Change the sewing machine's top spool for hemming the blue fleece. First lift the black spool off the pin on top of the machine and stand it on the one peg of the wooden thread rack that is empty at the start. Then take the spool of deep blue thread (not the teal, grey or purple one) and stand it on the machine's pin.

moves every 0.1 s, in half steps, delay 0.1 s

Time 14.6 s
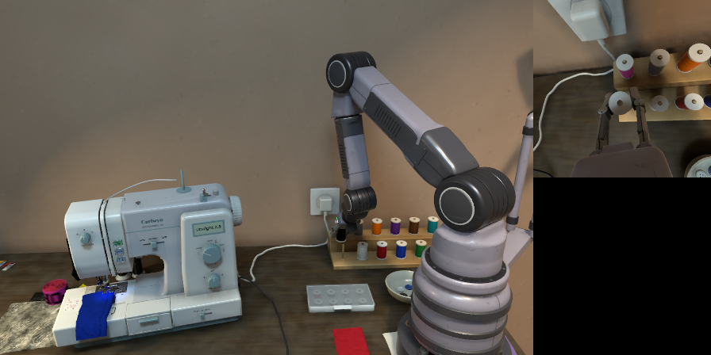C521 R540641505489576563599500517025

R506506499497502499500
R506508499497502499500
R504510500
R502510499
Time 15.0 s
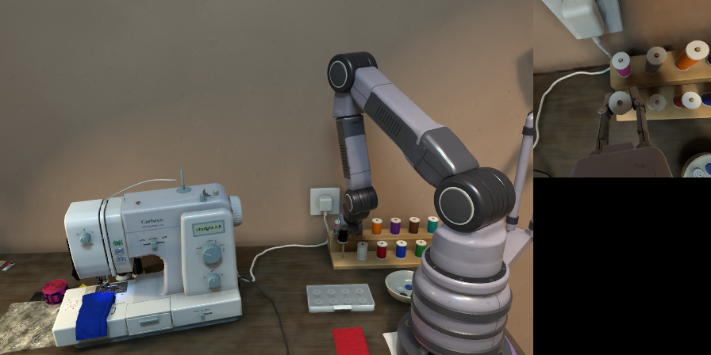C521 R541642505490578562599500516025

R500510500
R500510500
R500506500
hold
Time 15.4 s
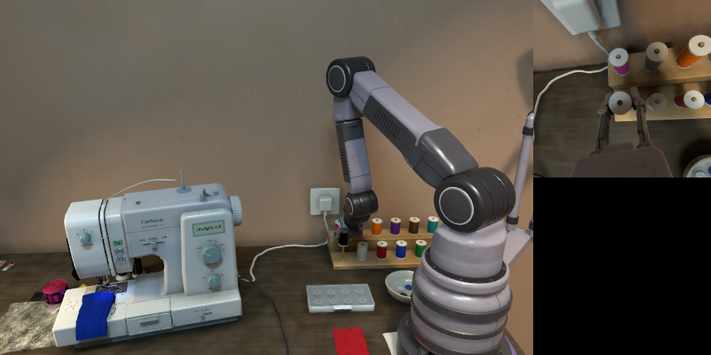C521 R541644505490578562599500516025

hold
R500508500
R500518500
R500524500
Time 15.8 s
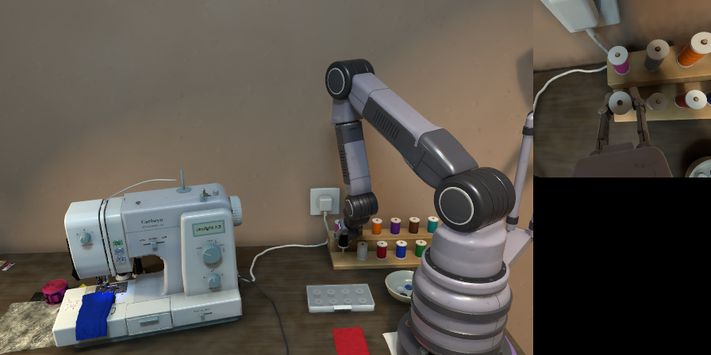C521 R541646505490578562599500516025

R500528500
R500530500
R500530500
R500524500
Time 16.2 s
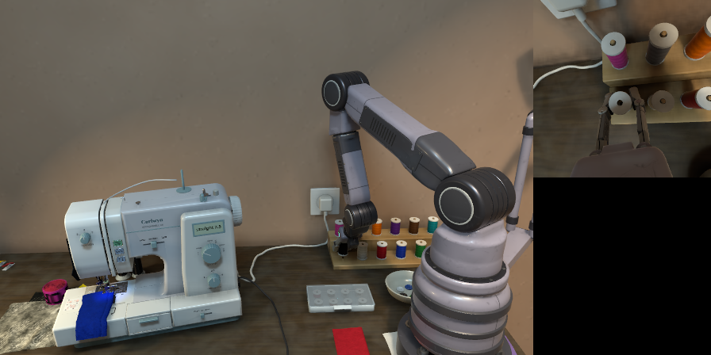C521 R541652505490578562599500516025

R500516500
R500508500
hold
hold
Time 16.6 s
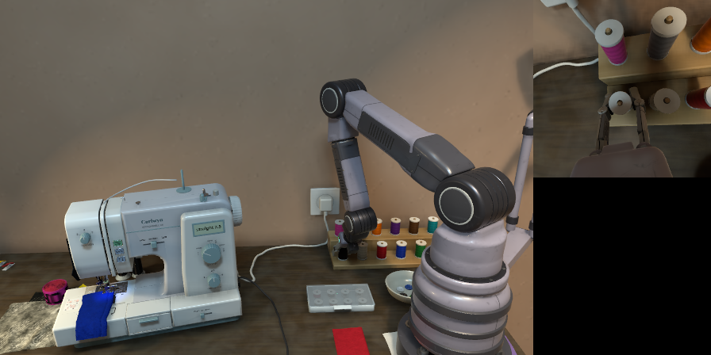C521 R541655505490578562599500516025

R500502500500500500516
hold
hold
hold
hold
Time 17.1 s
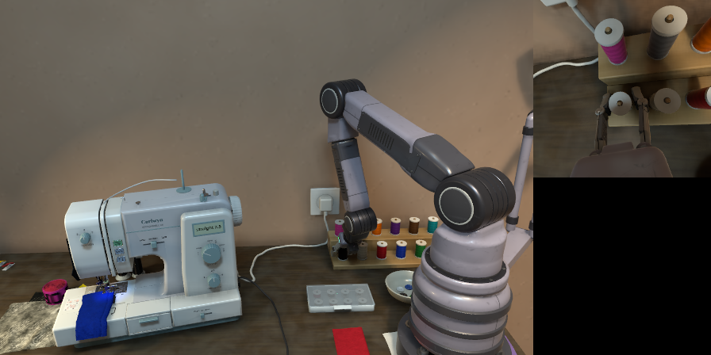C521 R541655505490578562599500516036

hold
hold
hold
R502482496
R505462492
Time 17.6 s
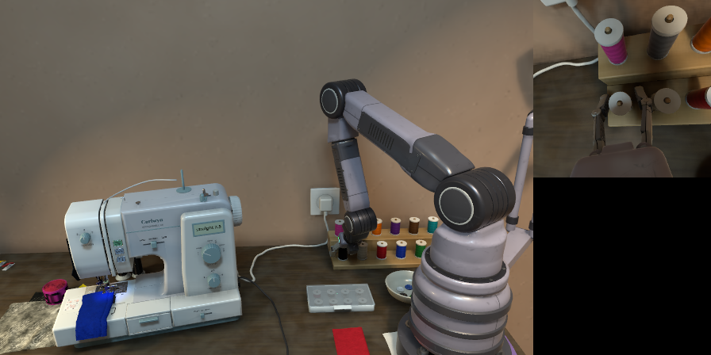C521 R541655505490578562599500516041

R507444491
R515438491497502499505
R549452496495506499500
R582472504493508500500
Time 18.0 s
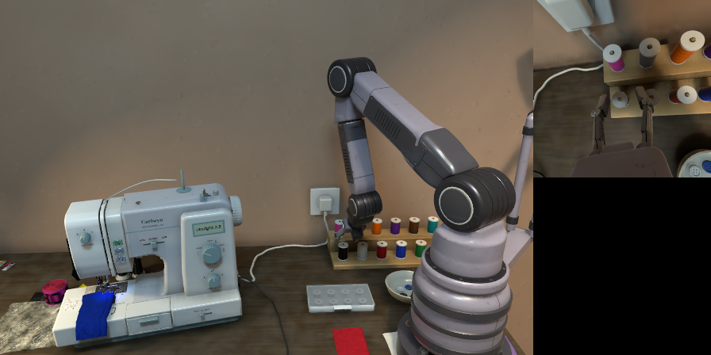C521 R545643503491579561599500515045

R600488507491510501500
R605500507490512499500
R602504506492510498500
R592504505493510500500
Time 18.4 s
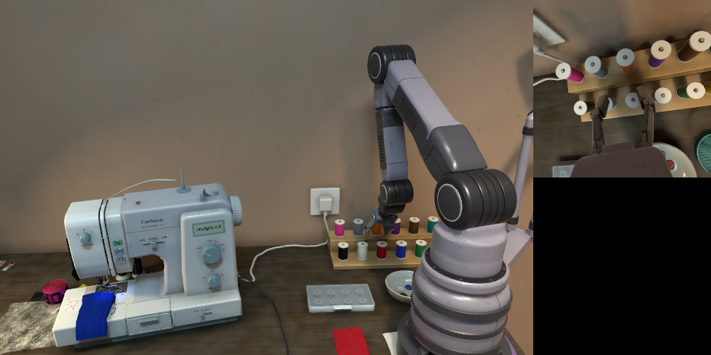C521 R567641505496583556600500507046

R568504501493508500500
R545502501496506500500
R522500501
R507500500
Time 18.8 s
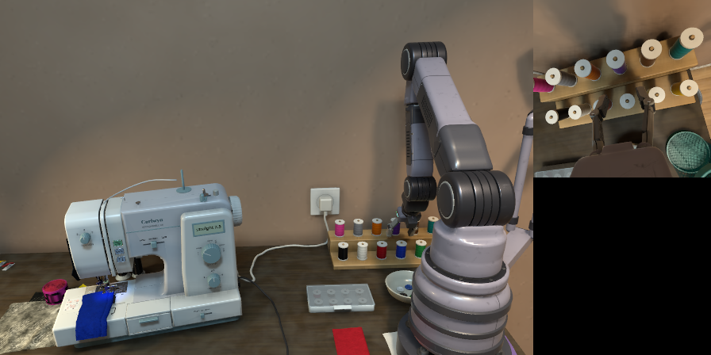C521 R580641505499585553600500502046

hold
hold
R498504501500504500500
R500506500500508500500
R500510500500514500500
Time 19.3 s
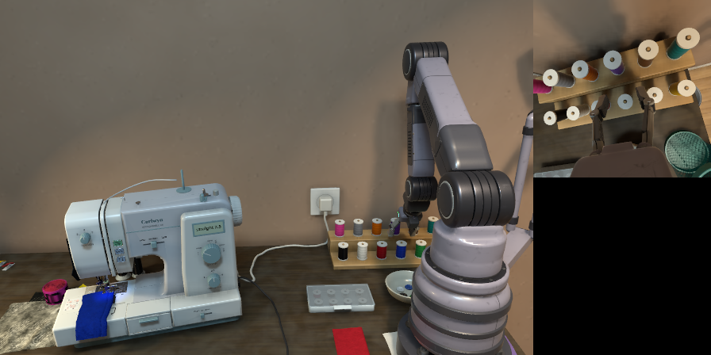C521 R580642505499585553600500501046

R499514498502518499500
R501522497502522499500
R501530497500522500500
R502538499500514500500
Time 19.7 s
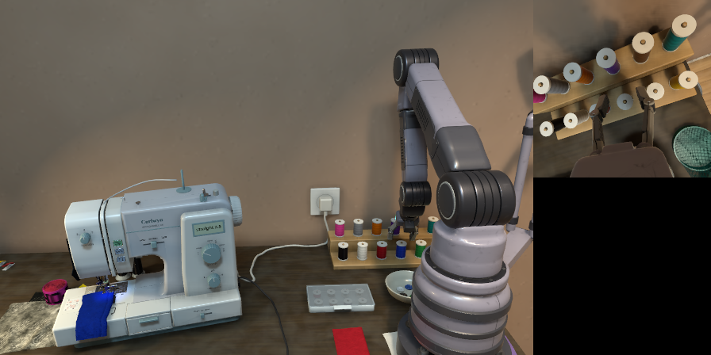C521 R580645505506585553599500488046

R502542499500508500500
R499534498
R499522498500500500494
R500512500
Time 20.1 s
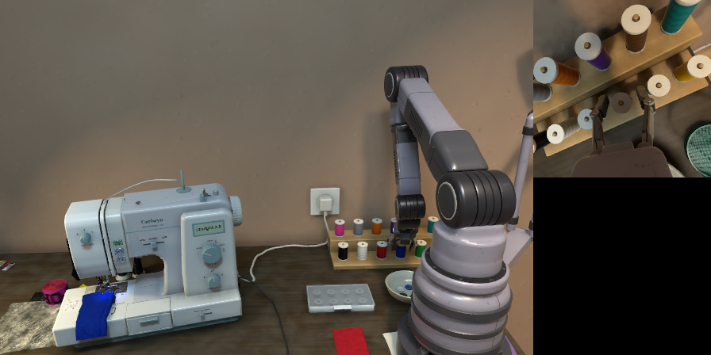C521 R581653505510585552598500480046

R501506502
hold
hold
R499500498500500500460
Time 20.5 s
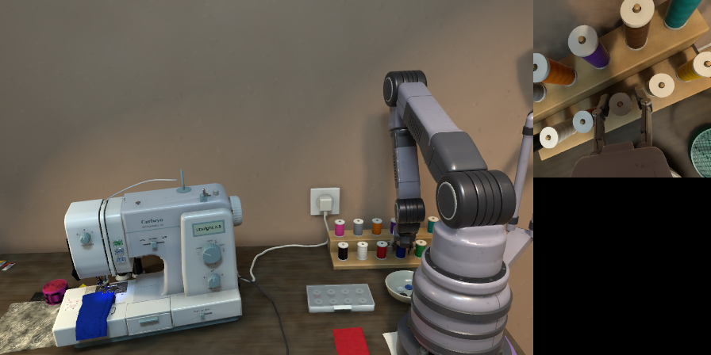C521 R581655505510585552598500481040

hold
hold
hold
hold
